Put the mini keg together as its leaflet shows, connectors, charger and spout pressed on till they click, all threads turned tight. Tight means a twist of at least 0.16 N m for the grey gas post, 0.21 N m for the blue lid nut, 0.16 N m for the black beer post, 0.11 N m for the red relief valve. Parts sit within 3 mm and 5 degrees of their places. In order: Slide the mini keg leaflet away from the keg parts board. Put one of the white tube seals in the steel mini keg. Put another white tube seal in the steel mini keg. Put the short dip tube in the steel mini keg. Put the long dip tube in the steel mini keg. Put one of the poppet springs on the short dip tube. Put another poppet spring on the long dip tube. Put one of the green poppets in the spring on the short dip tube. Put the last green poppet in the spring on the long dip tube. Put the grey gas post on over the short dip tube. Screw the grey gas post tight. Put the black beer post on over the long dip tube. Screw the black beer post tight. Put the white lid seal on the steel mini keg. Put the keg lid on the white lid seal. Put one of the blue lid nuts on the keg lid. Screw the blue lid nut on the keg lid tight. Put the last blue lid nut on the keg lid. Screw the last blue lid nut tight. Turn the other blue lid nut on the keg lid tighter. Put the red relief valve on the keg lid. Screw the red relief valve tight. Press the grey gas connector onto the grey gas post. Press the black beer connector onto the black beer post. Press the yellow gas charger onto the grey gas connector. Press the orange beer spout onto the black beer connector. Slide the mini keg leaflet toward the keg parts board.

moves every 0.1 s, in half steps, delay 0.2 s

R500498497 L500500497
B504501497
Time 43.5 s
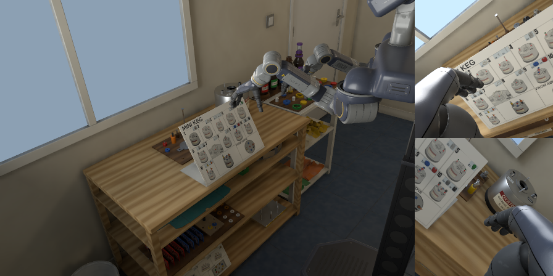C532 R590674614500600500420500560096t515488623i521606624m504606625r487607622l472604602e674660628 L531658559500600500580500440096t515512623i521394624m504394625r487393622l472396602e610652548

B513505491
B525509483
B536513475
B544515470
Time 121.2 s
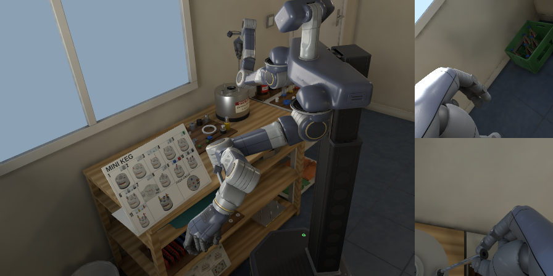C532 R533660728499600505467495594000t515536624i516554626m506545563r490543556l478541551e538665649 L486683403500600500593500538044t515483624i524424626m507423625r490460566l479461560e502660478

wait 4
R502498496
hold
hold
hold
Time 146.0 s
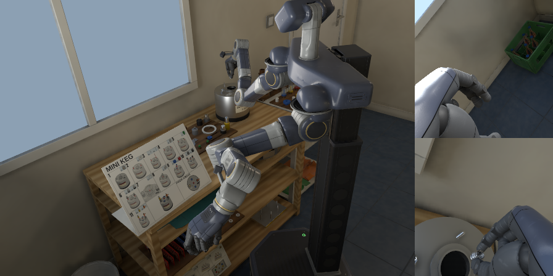C532 R523682719499600503462497593002t515534624i516558626m506545562r490542556l478542551e536680638 L486682403500600500593500538044t515483624i524424626m507423625r490460566l479461560e502660478

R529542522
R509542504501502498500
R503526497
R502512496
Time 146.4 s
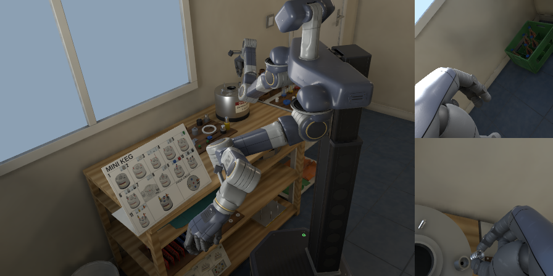C532 R533689728498600503467497594002t515534624i516558626m506545562r490542556l478542551e540681639 L486682403500600500593500538044t515483624i524424626m507423625r490460566l479461560e502660478

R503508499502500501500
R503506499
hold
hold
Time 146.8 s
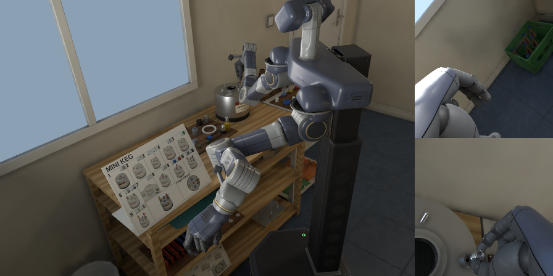C532 R533693728499600503468496595002t515534624i516558626m506545562r490542556l478542551e540683638 L486682403500600500593500538044t515483624i524424626m507423625r490460566l479461560e502660478

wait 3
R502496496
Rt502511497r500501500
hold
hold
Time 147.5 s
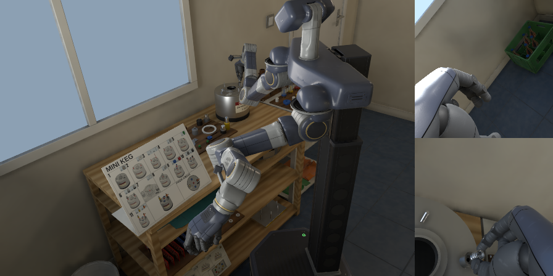C532 R533692727499600504468496595002t516534624i516558626m506545562r490542556l478542551e540683637 L486682403500600500593500538044t515483624i524424626m507423625r490460566l479461560e502660478

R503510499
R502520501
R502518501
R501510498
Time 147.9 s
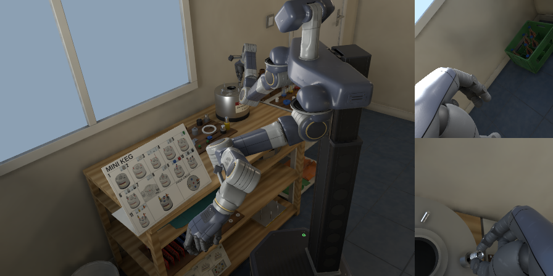C532 R533695728499600504468496595003t516534624i516558625m506545562r490543556l478542551e541684637 L486682403500600500593500538044t515483624i524424626m507423625r490460566l479461560e502660478

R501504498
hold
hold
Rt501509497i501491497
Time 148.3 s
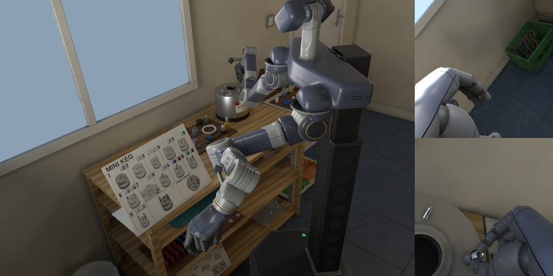C532 R533696728499600504468496595003t516534624i516558625m506545562r490543556l478542551e541685636 L486682403500600500593500538044t515483624i524424626m507423625r490460566l479461560e502660478

Rt500503499i500497499
Rt500499500i500501500
R503498497t500498500i500502500
Rt500497500i500503500
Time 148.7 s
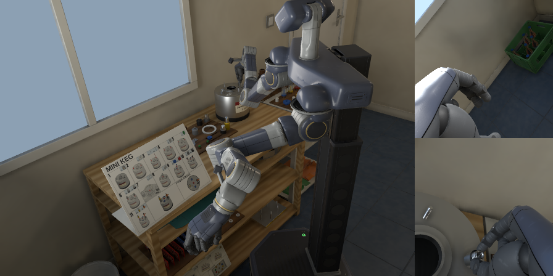C532 R533696728499600504468496595004t516533624i516559626m506545562r490543556l478542551e541685636 L486682403500600500593500538044t515483624i524424626m507423625r490460566l479461560e502660478

Rt500496500i500504500
Rt499496500i499506500m500499505r500499502l501498502
Rt499498500m500499504r500498506l500499503
Rm500499508r500499504l501498506
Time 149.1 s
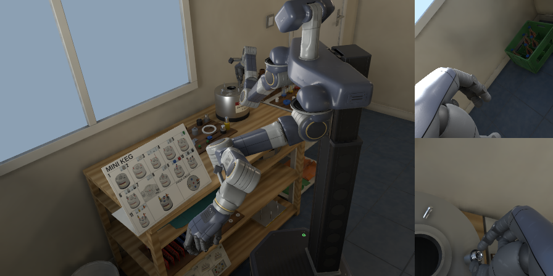C532 R533696728499600504468496595011t516528624i516564626m506544565r490542557l478541552e541685636 L486682403500600500593500538044t515483624i524424626m507423625r490460566l479461560e502660478

Rm500500505r500499503l500499503
R501494498m500500504r500500502
R501476498m500500502r500500502l500500502
R502452496m500500502r500500502
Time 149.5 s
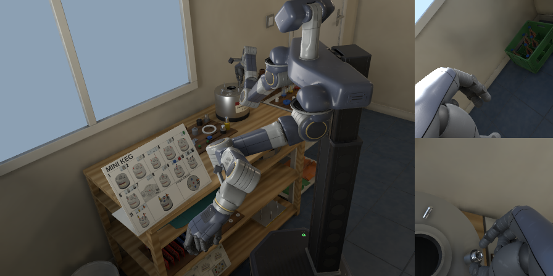C532 R533696728499600504468496595012t515528624i515566626m507543571r490541562l478540556e541685636 L486682403500600500593500538044t515483624i524424626m507423625r490460566l479461560e502660478

R497426488500498500500m500500502r500500502
R488414473500494500500m500500502r500500502l501500502
R472436445498490499500m500500502r500500502
R457470421498486499500
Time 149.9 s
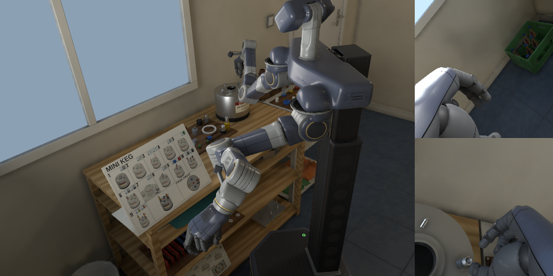C532 R531680724499600504465496594012t515528624i515566626m507543573r490541564l479540559e539679640 L486682403500600500593500538044t515483624i524424626m507423625r490460566l479461560e502660478

R450508411498482499500r500499501l500499501
R452534412498482499500
R454548413497482501500
R454550413497484501500
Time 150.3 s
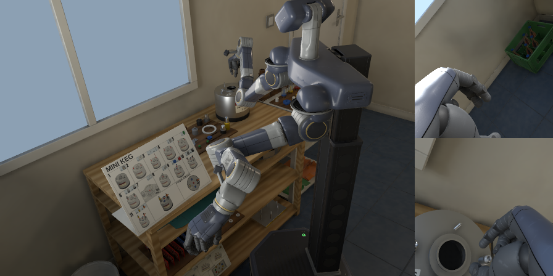C532 R520683705499600503454497588012t515528624i515566626m507543574r490540566l478539560e535686631 L486683403500600500593500538044t515483624i524424626m507423625r490460566l479461560e502660478

R454550413498484499500
R453550415498482499500
R453548415498482499500
R453548415498484499500
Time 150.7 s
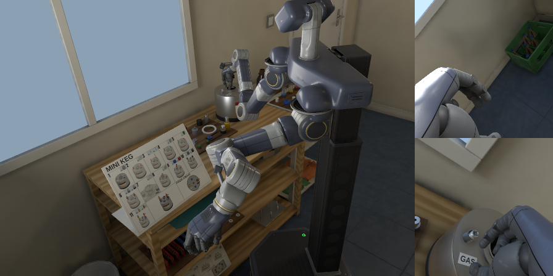C532 R509694686499600502443497582012t515528624i515566626m507543574r490540566l478539560e536698616 L486683403500600500593500538044t515483624i524424626m507423625r490460566l479461560e502660478

R453548415497484501500
R455548416497484501500
R454548417500484500500
R454550417500484500500
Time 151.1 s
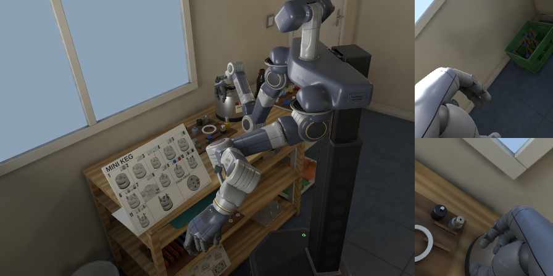C532 R500704670499600502434498575012t515528624i515566626m507543574r490540566l478539560e543706601 L486683403500600500593500538044t515483624i524424626m507423625r490460566l479461560e502660478

R455550416498484499500
R453548415498482499500
R452548417498482499500
R454548417497484501500
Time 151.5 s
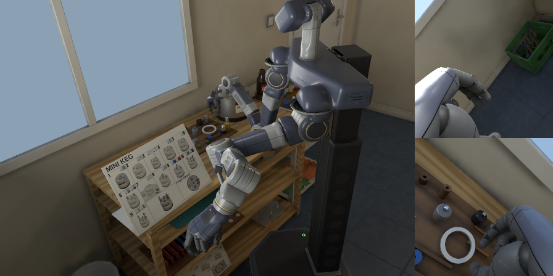C532 R490715651500600501425499566012t515528624i515566626m507543574r490540566l478539560e554710591 L486683403500600500593500538044t515483624i524424626m507423625r490460566l479461560e502660478

R454548417499484502500
R454548417500484500500
R457546421500484500500
R462540430499486502500
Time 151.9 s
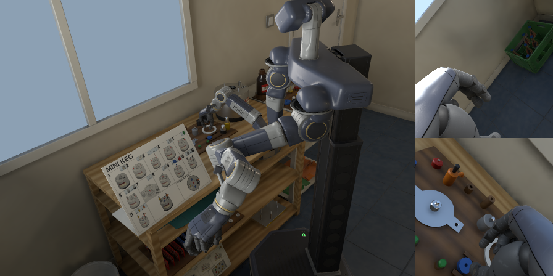C532 R478727630500600501417500555012t515528624i515566626m507543574r490540566l478539560e562711586 L486683403500600500593500538044t515483624i524424626m507423625r490460566l479461560e502660478

R471530447497490501500
R482520467498494499500
R490510482500496500500
R496504489
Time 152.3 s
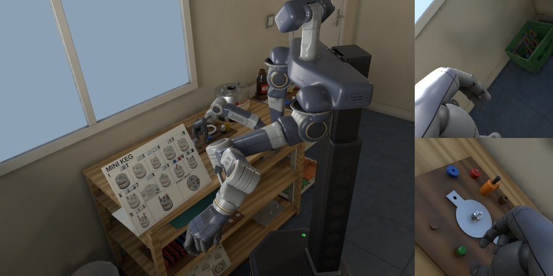C532 R472733620500600500413500549012t515528624i515566626m507543574r490540566l478539560e564711586 L486683403500600500593500538044t515483624i524424626m507423625r490460566l479461560e502660478

hold
hold
hold
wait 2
R503500503
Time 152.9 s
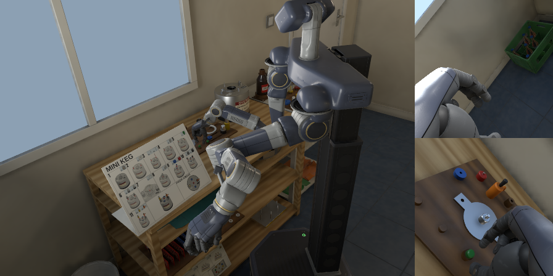C532 R472733619500600500413500549012t515528624i515566626m507543574r490540566l478539560e564711586 L486683403500600500593500538044t515483624i524424626m507423625r490460566l479461560e502660478

hold
hold
R502500501
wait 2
R500498500500506500500
R500498500499514502500
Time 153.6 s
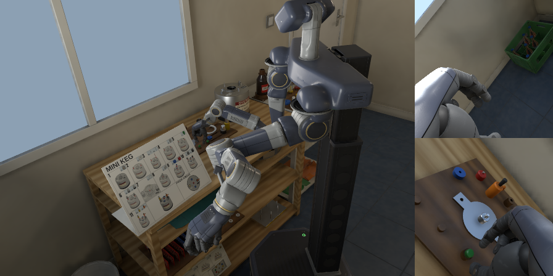C532 R472733619500600500413500549012t515528624i515566626m507543574r490540566l478539560e564711586 L486683403500600500593500538044t515483624i524424626m507423625r490460566l479461560e502660478

R500500500499522502500
R500500500500528500500
R498498499500530500500
R498498499500532500500
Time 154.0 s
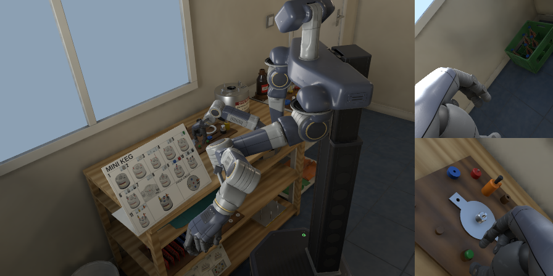C532 R472734619500600500420500560012t515528624i515566626m507543574r490540566l478539560e563711586 L486683403500600500593500538044t515483624i524424626m507423625r490460566l479461560e502660478

R498500499500534500500
R498498499500534500500
R500500500500532500500
R500498500500532500500
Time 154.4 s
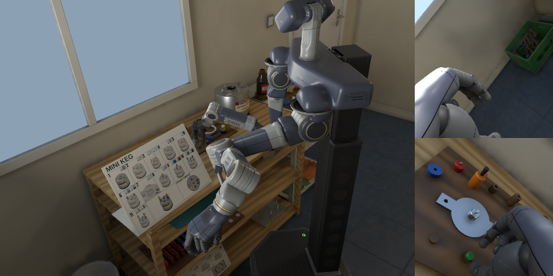C532 R471733619499600500437500578012t515528624i515566626m507543574r490540566l478539560e560711586 L486683403500600500593500538044t515483624i524424626m507423625r490460566l479461560e502660478

R500500500501528498500
R498500499501524498500
R500500500500518500500
R500498500500512500500
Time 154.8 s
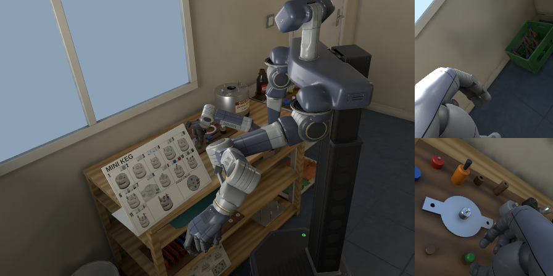C532 R470734619500600500458500591012t515528624i515566626m507543574r490540566l478539560e555710586 L486683403500600500593500538044t515483624i524424626m507423625r490460566l479461560e502660478

R502498501500506500500
R502498501500502500500
R502500501500502500500
hold
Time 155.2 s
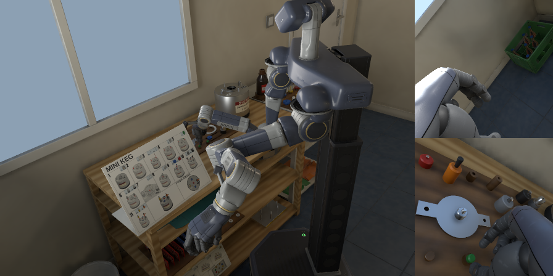C532 R470733619500600500463500593012t515528624i515566626m507543574r490540566l478539560e554710586 L486683403500600500593500538044t515483624i524424626m507423625r490460566l479461560e502660478

hold
hold
R502512501
R502524501
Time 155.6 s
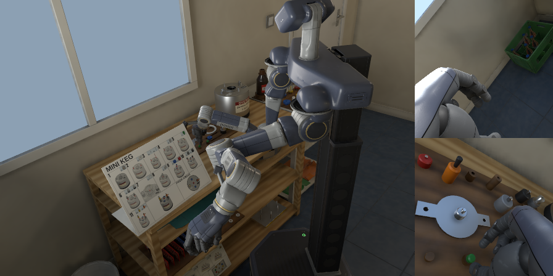C532 R470734619500600500464500593012t515528624i515566626m507543574r490540566l478539560e554710586 L486683403500600500593500538044t515483624i524424626m507423625r490460566l479461560e502660478

R502524501
R502518501
R502512501
R502508501
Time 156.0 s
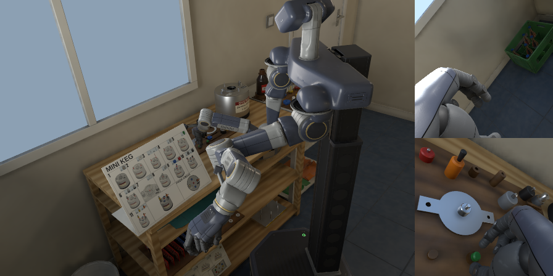C532 R470739619500600500464500593012t515528624i515566626m507543574r490540566l478539560e555710585 L486683403500600500593500538044t515483624i524424626m507423625r490460566l479461560e502660478

hold
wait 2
Rt500505500i501494500
hold
Ri500494500
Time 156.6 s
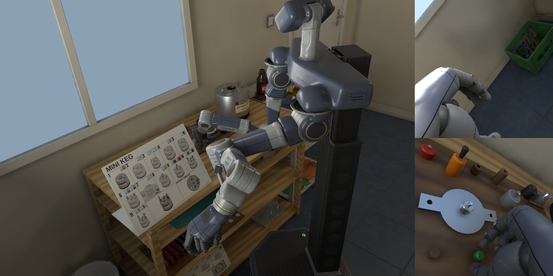C532 R470739619500600500464500593010t515529624i515565626m507543574r490540566l478539560e555711585 L486683403500600500593500538044t515483624i524424626m507423625r490460566l479461560e502660478

Rt500504500i500494500
Rt499504500i500494500
Rt499500500i500497499
Rt500504498i501494497m500500499r500500499l501501499
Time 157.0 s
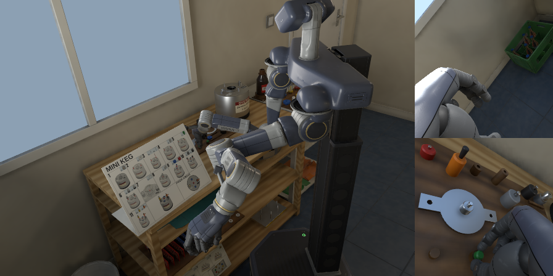C532 R470739619500600500464500593003t515533625i516559626m507543574r490540566l478539560e555711585 L486683403500600500593500538044t515483624i524424626m507423625r490460566l479461560e502660478

Rt502509497i502490496m500500497r500500497l501500497
Rt502512496i502489496l501500497
Rm500500497r500500497l501500497
Rm500500497r500500497l501500497
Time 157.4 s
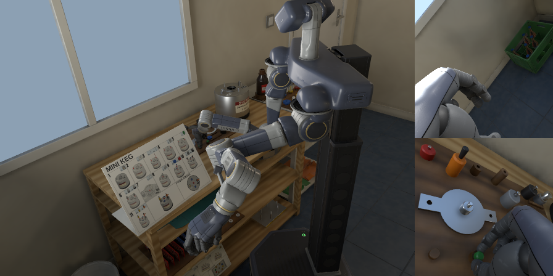C532 R470739619500600500464500593002t515534624i516557625m507543572r490540563l479539557e555711585 L486683403500600500593500538044t515483624i524424626m507423625r490460566l479461560e502660478

Rm500500497
Rm500500497r500500497l500500498
hold
Rm500500497r500501497l500500498
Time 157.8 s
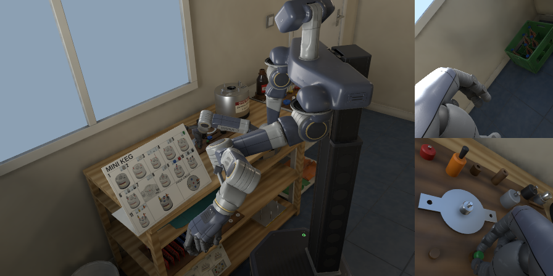C532 R470739619500600500464500593001t515534624i516557625m507544568r490540559l479539554e555711585 L486683403500600500593500538044t515483624i524424626m507423625r490460566l479461560e502660478

R503490503
R504474506m500500497l500501498
R512460523
R524454553500498500500m500501498r500501499l500501499
R535452573500496500500
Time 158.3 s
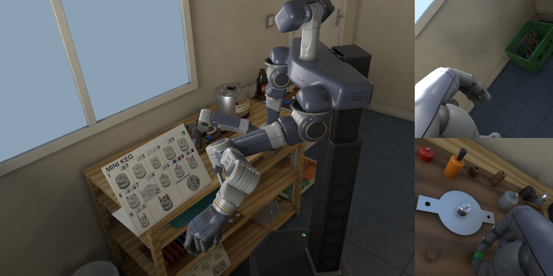C532 R471734621500600500464500593002t515534624i516557625m507544565r490540557l479540552e555710586 L486683403500600500593500538044t515483624i524424626m507423625r490460566l479461560e502660478

R540450585500496500500
R541446589500496500500m500501499r499501499l500501499
R541446589500496500500
R540446586500496500500
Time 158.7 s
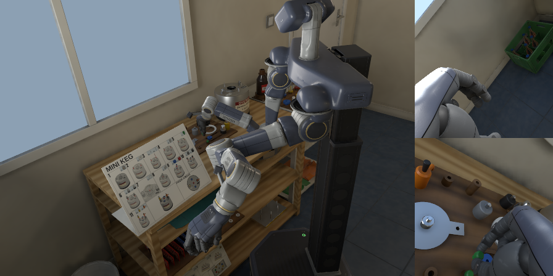C532 R478725636500600500462500592002t515534624i516557625m507545563r490541557l478540551e553710588 L486683403500600500593500538044t515483624i524424626m507423625r490460566l479461560e502660478

R540446586500496500500
R541444587500496500500e463486542
R541446587502496501500
R541446589502496501500
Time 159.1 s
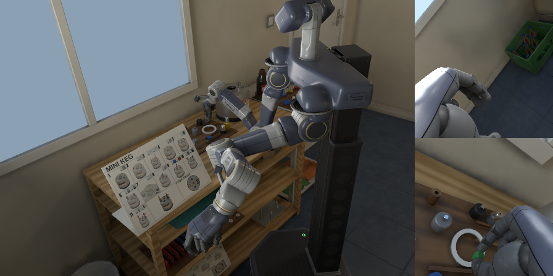C532 R486713656500600500459500591002t515534624i516557625m507546563r490542556l478541551e545708594 L486683403500600500593500538044t515483624i524424626m507423625r490460566l479461560e502660478

R539446588500496500500
R540444586
R540446586500496500500
R541446587
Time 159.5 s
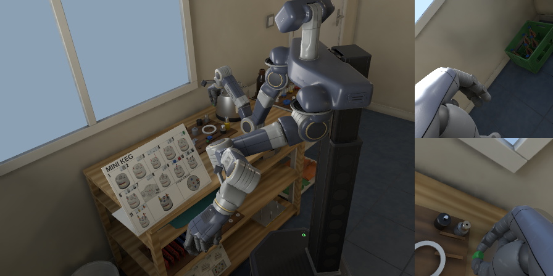C532 R495700678500600500456500590002t515534624i516557625m507546563r490542556l478541551e536701607 L486683403500600500593500538044t515483624i524424626m507423625r490460566l479461560e502660478

R542444585502496501500
R537452577
R530468560502498501500t503511497r500501500
R520486538
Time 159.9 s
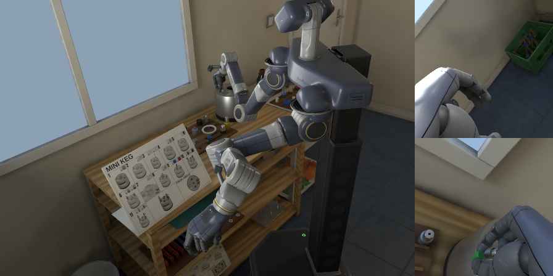C532 R502690694500600500453500588002t515534624i516557625m507546563r490542556l478541551e532691622 L486682403500600500593500537044t515483624i524424626m507423625r490460566l479461560e502660478

R509502515
R502510501
R501510498
R501506498500500500500
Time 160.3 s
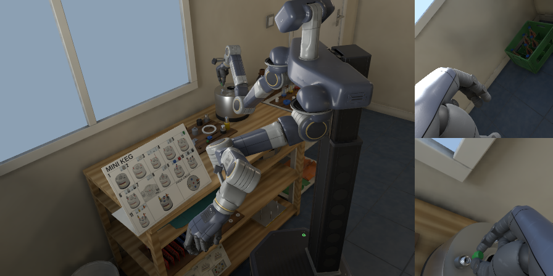C532 R506688702500600500453500588002t516534624i516557625m507546563r490543556l478541551e532689625 L486682403500600500593500538044t515483624i524424626m507423625r490460566l479461560e502660478

hold
hold
hold
hold
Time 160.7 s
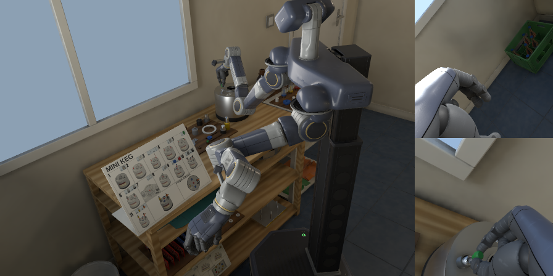C532 R505689701500600500453500588002t516534624i516557625m507546563r490543556l478541551e532690625 L486683403500600500593500538044t515483624i524424626m507423625r490460566l479461560e502660478

hold
R502498496
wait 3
R503508497
R503518497501498498500
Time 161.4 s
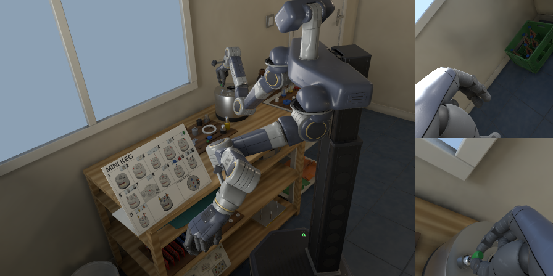C532 R505689701500600500453500588002t516534624i516557625m507546563r490543556l478541551e532690625 L486682403500600500593500538044t515483624i524424626m507423625r490460566l479461560e502660478

R503520497
R501518498
R501512498
R503512499
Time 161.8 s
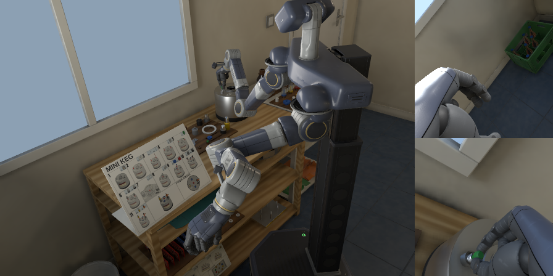C532 R506694701501600501452500588002t516534624i516557625m507546563r490543556l478541551e533692623 L486682403500600500593500538044t515483624i524424626m507423625r490460566l479461560e502660478

R502504501
hold
hold
Rt501508498i501493498
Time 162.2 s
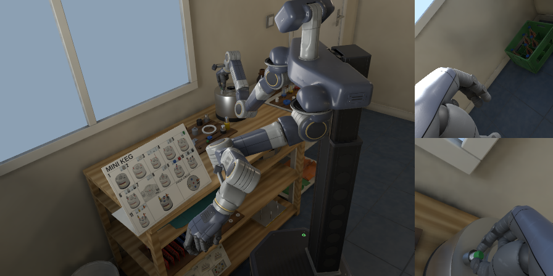C532 R505695701501600501452500588002t516534624i516557625m507546563r490543556l478541551e534693622 L486682403500600500593500538044t515483624i524424626m507423625r490460566l479461560e502660478

Rt500503499i500498499
Rt500499500i500501500
Rt500498500i500502500
Rt500497500i500503500
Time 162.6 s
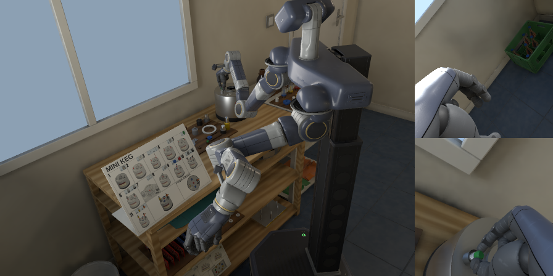C532 R505695701501600501452500588005t516533624i516559625m507546563r490543556l478541551e534693622 L486682403500600500593500538044t515483624i524424626m507423625r490460566l479461560e502660478

Rt500496500i499504500
Ri499505500m500498504r500500503l500500503
Rt499497500m500499504r500499504l500499503
Ri500503500m499500505r500498507l501498506
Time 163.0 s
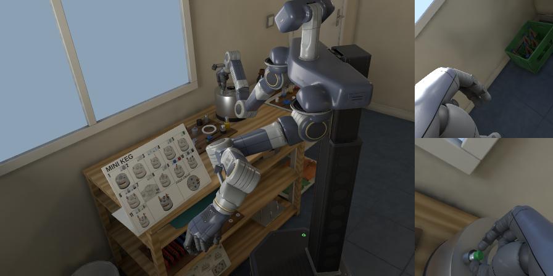C532 R505695701501600501452500588010t516529624i515563625m507545564r490543557l478541551e534693622 L486682403500600500593500538044t515483624i524424626m507423625r490460566l479461560e502660478

Rm499500503l501499504
R503494499m500498505r500500503l500500503
R503478499m500498505r500500502l500500502
R501462494r500500502
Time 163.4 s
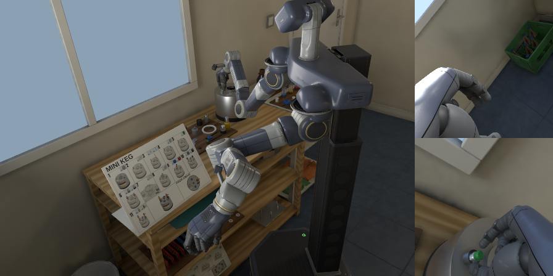C532 R505694701501600501452500588012t515528624i515566625m506543569r490541563l478540557e534692622 L486682403500600500593500538044t515483624i524424626m507423625r490460566l479461560e502660478

R493462472502496501500
R485476447500490500500m500501501l501500501
R478510428500486500500m500501501r500499501
R475542420500484500500m500501501
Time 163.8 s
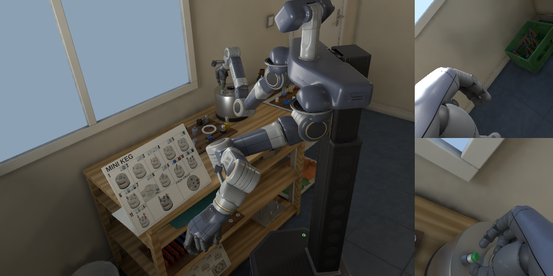C532 R504688695501600501449499586012t515528624i515566625m506542573r490541565l478539558e532691622 L486682403500600500593500538044t515483624i524424626m507423625r490460566l479461560e502660478

R476558418498482499500m500501501l500500501
R476558418497482501500
R476558418499484502500
R475558420500484500500
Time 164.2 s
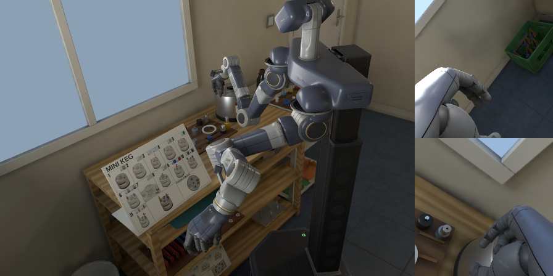C532 R498699678500600501438500579012t515528624i515566625m506544574r490540566l479539560e538701608 L486683403500600500593500538044t515483624i524424626m507423625r490460566l479461560e502660478

R473558419498482499500
R474556418497482501500
R476558418499484502500
R477558421500484500500
